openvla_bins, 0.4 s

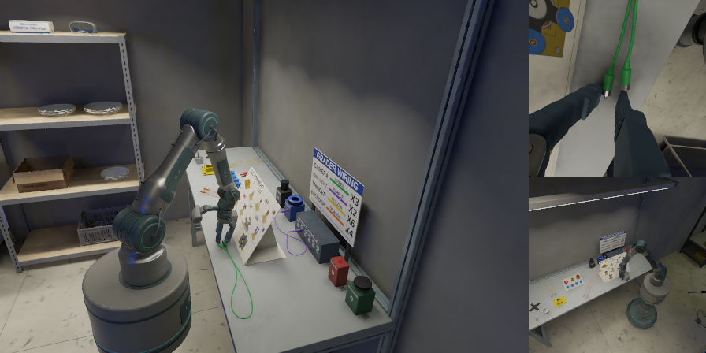R -210 294 1552, -22 89 40, -91 -3 -42, 26. Base. Camera 957, 3 -90 -43

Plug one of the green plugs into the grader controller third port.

126 127 131 129 127 126 75 128 128 128
